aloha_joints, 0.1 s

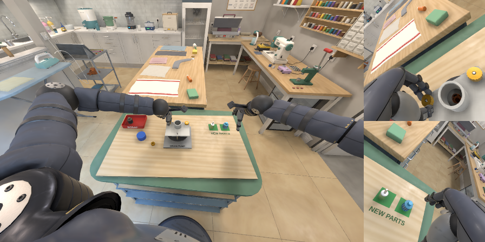R joints 91 24 -104 79 -117 51 -126, 671 -71 168, 0 -1 -100, 97 24 0, 96, tips 15 -12 123, 21 106 124, 4 106 125, -13 107 122, -28 104 102. L joints 91 56 -110 111 44 -69 94, 550 287 133, 0 -1 -100, -91 -41 1, 14, tips 15 -32 123, 25 -62 125, 5 -62 125, -9 -40 59, -21 -40 53. Torso joints 794. Base. Head 22 46. Camera 125 30 647, 65 26 -72, 38 -93 0
[1.584, 0.985, -1.928, 1.941, 0.767, -1.206, 1.638, 0.15, 0.015, -0.032, 0.123, 0.025, -0.062, 0.125, 0.005, -0.062, 0.125, -0.009, -0.040, 0.059, -0.021, -0.040, 0.053, 1.585, 0.423, -1.819, 1.373, -2.036, 0.885, -2.204, 1.00, 0.015, -0.012, 0.123, 0.021, 0.106, 0.124, 0.004, 0.106, 0.125, -0.013, 0.107, 0.122, -0.028, 0.104, 0.102, 0.794, 0.000, 0.000, 0.000, 0.385, 0.799]

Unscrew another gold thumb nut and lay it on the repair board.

[1.556, 0.844, -1.881, 1.856, 0.870, -1.524, 2.034, 0.00, 0.017, -0.050, 0.116, 0.022, -0.050, 0.121, 0.005, -0.052, 0.121, -0.010, -0.041, 0.057, -0.021, -0.041, 0.051, 1.588, 0.423, -1.818, 1.375, -2.034, 0.888, -2.204, 1.00, 0.015, -0.012, 0.123, 0.021, 0.106, 0.124, 0.004, 0.106, 0.125, -0.013, 0.107, 0.122, -0.028, 0.104, 0.102, 0.793, 0.000, 0.000, 0.000, 0.386, 0.799]
